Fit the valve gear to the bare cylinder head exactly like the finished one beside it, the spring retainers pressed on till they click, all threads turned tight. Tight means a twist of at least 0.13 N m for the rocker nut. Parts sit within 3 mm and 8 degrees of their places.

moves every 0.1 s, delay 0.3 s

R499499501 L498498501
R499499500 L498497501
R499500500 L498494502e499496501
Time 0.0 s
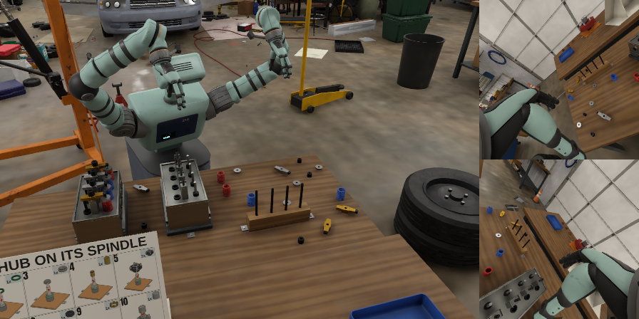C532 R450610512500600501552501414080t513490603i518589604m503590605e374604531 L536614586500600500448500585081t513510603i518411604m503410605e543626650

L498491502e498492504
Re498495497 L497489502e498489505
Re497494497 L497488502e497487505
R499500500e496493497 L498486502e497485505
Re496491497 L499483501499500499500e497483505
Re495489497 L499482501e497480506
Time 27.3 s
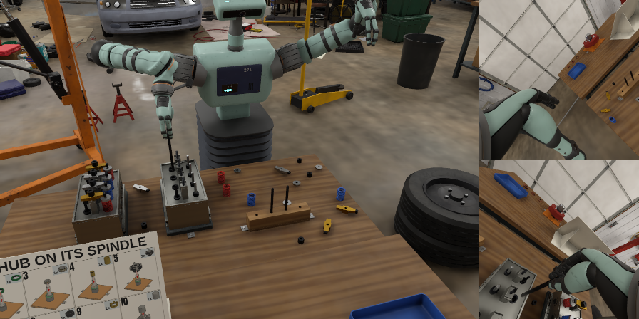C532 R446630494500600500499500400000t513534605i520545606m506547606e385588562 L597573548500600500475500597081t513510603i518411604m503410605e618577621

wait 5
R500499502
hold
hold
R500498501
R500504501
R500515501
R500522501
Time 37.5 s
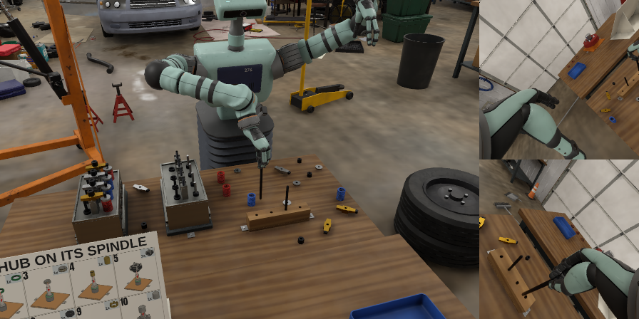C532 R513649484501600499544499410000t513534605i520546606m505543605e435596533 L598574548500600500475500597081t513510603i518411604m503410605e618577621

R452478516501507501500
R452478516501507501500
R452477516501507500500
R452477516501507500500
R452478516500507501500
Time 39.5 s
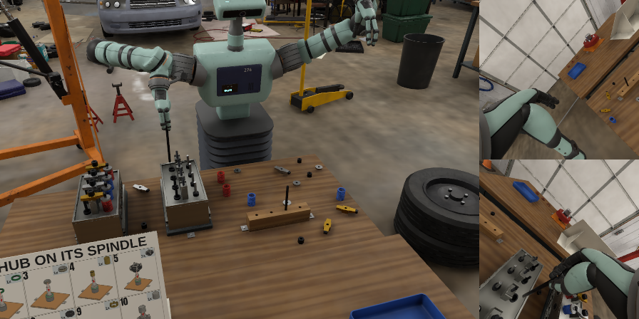C532 R442630507500600500510500400000t513534605i520546606m505543605e377589573 L597573548500600500475500597081t513510603i518411604m503410605e618577621

hold
hold
hold
hold
hold
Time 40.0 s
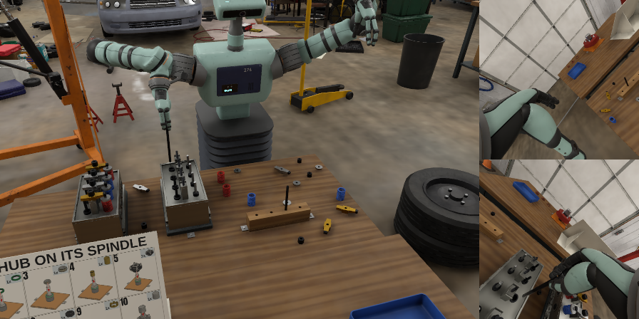C532 R442630507500600500510500400000t513534605i520546606m505543605e377589573 L597573548500600500475500597081t513510603i518411604m503410605e618577621

hold
R501499501
R503499500
R503498500
R503498500
hold
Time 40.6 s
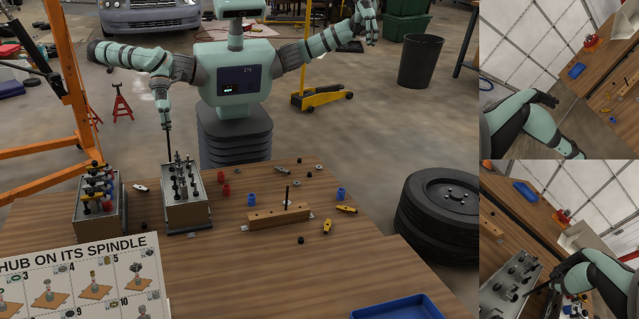C532 R442630507500600500510500400000t513534605i520546606m505543605e378589573 L597573548500600500475500597081t513510603i518411604m503410605e618577621

hold
hold
R499509501
R499520501
R499524502
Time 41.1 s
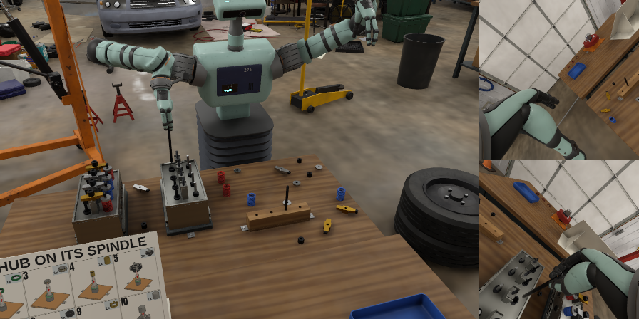C532 R443630507500600500510500400000t513534605i520546606m505543605e378589572 L597573548500600500475500597081t513510603i518411604m503410605e618577621

R499523502
R500520501
R500518501
R497521502
R495526502
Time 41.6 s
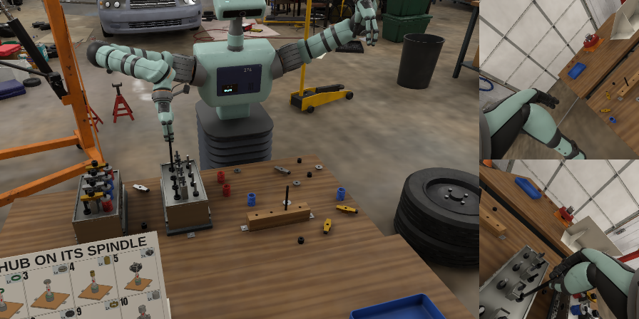C532 R443641507500600500510500400000t513534605i520546606m505543605e378591571 L597573548500600500475500597081t513510603i518411604m503410605e618577621

R496531501
R498533501
R500530501
R500525501
R500518501
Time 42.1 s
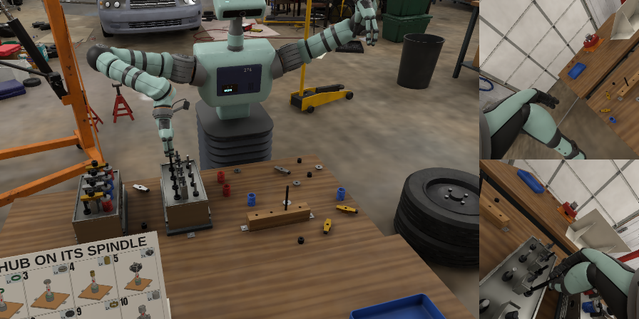C532 R442657507500600500510500400000t513534605i520546606m505543605e378594570 L597573548500600500475500597081t513510603i518411604m503410605e618577621

R500512501
R499506501
R499502501
hold
hold
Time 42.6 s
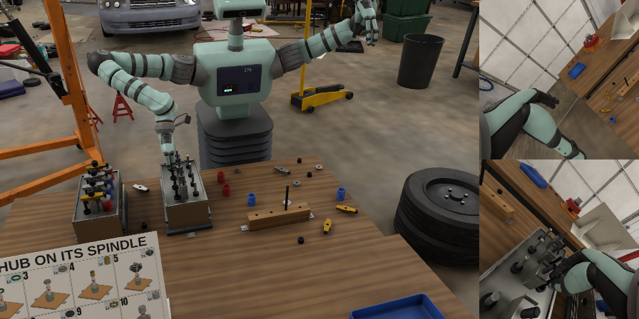C532 R442668507500600500510500400000t513534605i520546606m505543605e379597566 L597573548500600500475500597081t513510603i518411604m503410605e618577621

hold
Rt500505498i499497499m500500499
Rt500499499i500502499m500505500
Rt500492500i500507500m500510501
Rt500490500i500508500m500511501
Rt500491500i500507500m500509500
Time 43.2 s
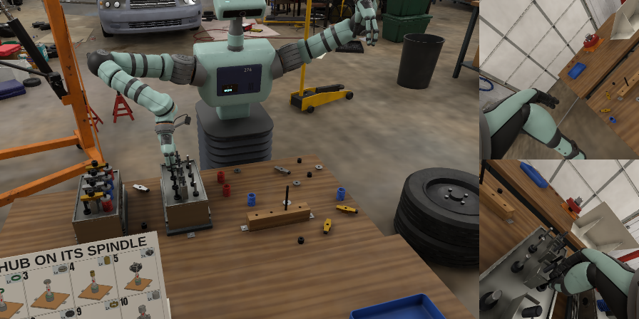C532 R442669507500600500510500400000t513534605i520546606m505543605e379598566 L597573548500600500475500597081t513510603i518411604m503410605e618577621

R500499501t500495500m500504500
Ri500501500
hold
hold
hold
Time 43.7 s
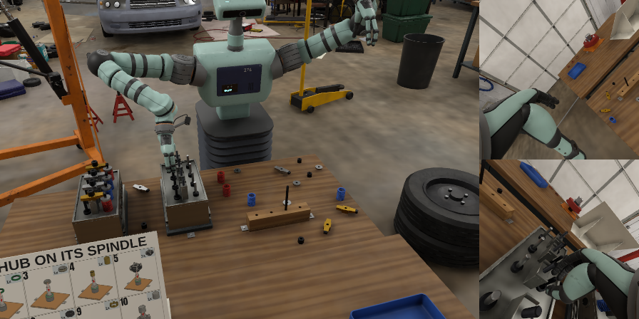C532 R442669507500600500510500400018t513524604i520555605m505555605e379598566 L597573548500600500475500597081t513510603i518411604m503410605e618577621

R500489501
R500478501
R502471501
R507469500500499500500e503490501
R518477497500498500500e510491489
R530487493500496500500e519494476
R540494490500495500500
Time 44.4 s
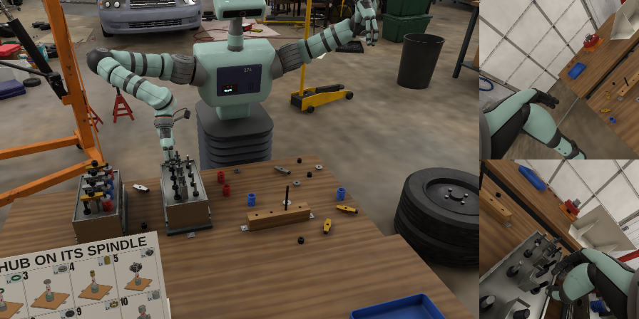C532 R442661507500600500510500400018t513524604i520555605m505555605e378596568 L597573548500600500475500597081t513510603i518411604m503410605e618577621

R547498489500494500500
R549501489500494500500
R549503490500494499500
R549503490499493499500
R549504490499493500500
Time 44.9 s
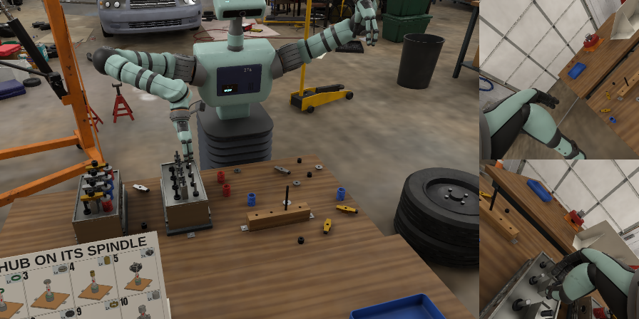C532 R460655502500600500518500402018t513524604i520555605m505555605e389592555 L597574548500600500475500597081t513510603i518411604m503410605e618577621

R549505489499494500500
R549505489499494499500
R549505489500493499500
R548504489500493499500
R547504489499494499500
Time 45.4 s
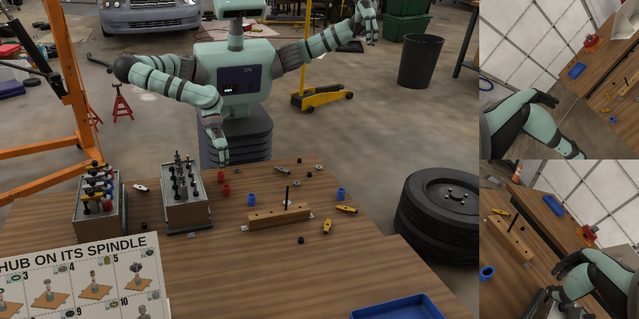C532 R487657496499600500529500404018t513524604i520555605m505555605e411594539 L597573548500600500475500597081t513510603i518411604m503410605e618577621

R548505488499494499500
R547505489499494499500
R544504489499494499500
R538503490499495499500
R530502493499496499500
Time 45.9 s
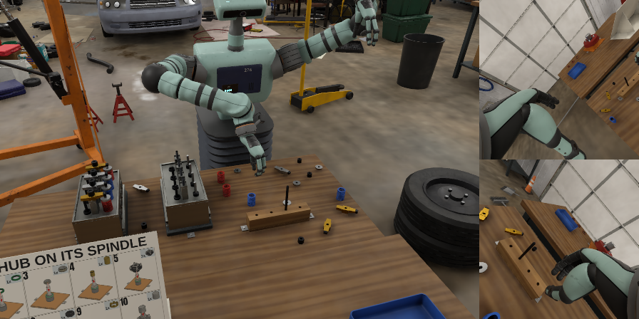C532 R515661489499600501541501409018t513524604i520555605m505555605e435600532 L597574548500600500475500597081t513510603i518411604m503410605e618577621

R520501495499497499500
R511500497499498499500
R504499499
R500499500
hold
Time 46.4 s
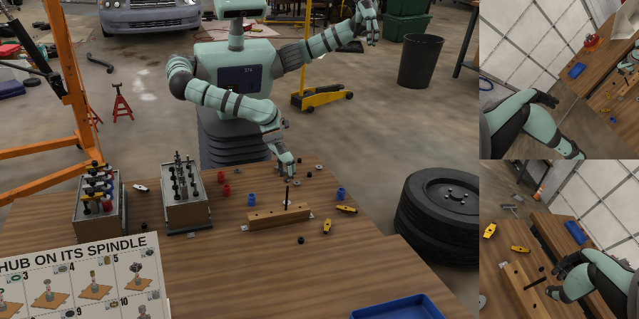C532 R535663484500600501549501413018t513524604i520555605m505555605e454605532 L598574548500600500475500597081t513510603i518411604m503410605e618577621

hold
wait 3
R497498501
hold
hold
hold
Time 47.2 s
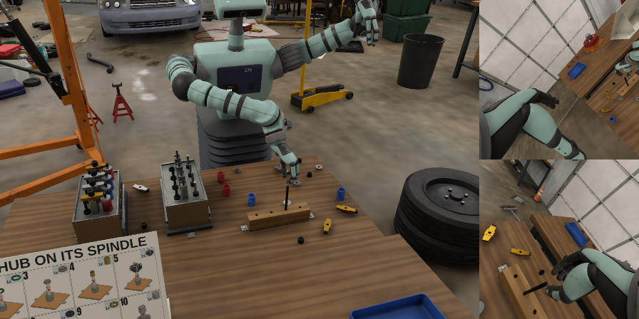C532 R536663484500600500549500413018t513524604i520555605m505555605e456606532 L598574548500600500475500597081t513510603i518411604m503410605e618577621

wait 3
R500504500
R500511500
R500514500
R500514500t500503500i500497500m500497500
R500511501t500505500i500495500m500495500
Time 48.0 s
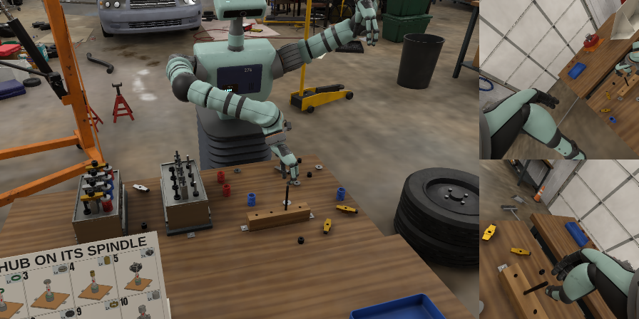C532 R536665484500600500549500413018t513524604i520555605m505555605e456606532 L598574548500600500475500597081t513510603i518411604m503410605e618577621

R499507501t500505500i500495500m500495500
Rt500505500i500494500m500495500
R498500501t500504500i500494500m500495500
Rt500504500i500494500m500495500
Rt500505500i500494500m500494500
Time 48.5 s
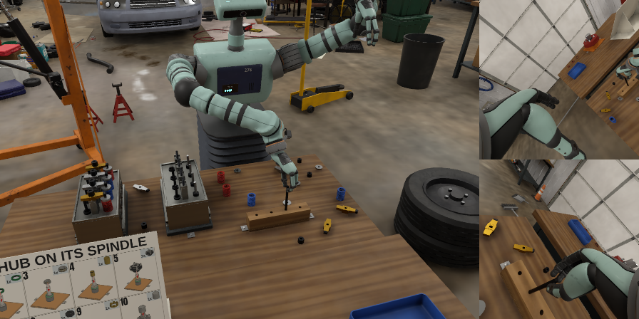C532 R537672483500600500549500413009t513528604i520550605m505550605e457611532 L598574548500600500475500597081t513510603i518411604m503410605e618577621

R499498501t500505500m500495500
Rt500503499i499498499m500499499
R499497501t500505498i498497498m500499498
R499489501
R499477501t500508498i499495499m500495499
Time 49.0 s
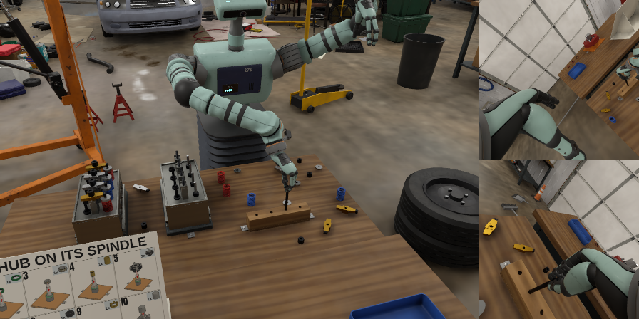C532 R537672483500600500549500413000t513532605i521544606m505545606e457611532 L598574548500600500475500597081t513510603i518411604m503410605e618577621

R498464501t500505499
R498453502
R498448502t501506498
R499446501i499497499
R499447501
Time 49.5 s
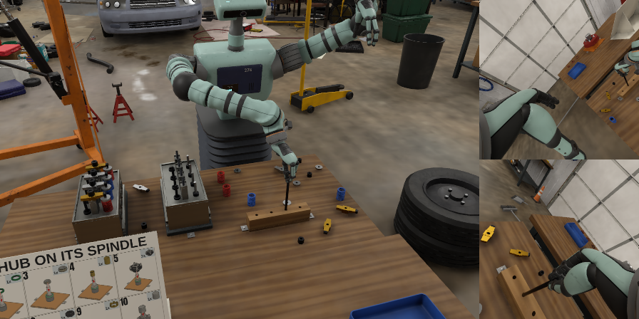C532 R537660483500600500549500413000t513532605i521543606m506544606e456606532 L598574548500600500475500597081t513510603i518411604m503410605e618577621

R499449501t501507498i499497499m499496498
R498455501t500508498i499496499
R498463501
R498474501
R499483501
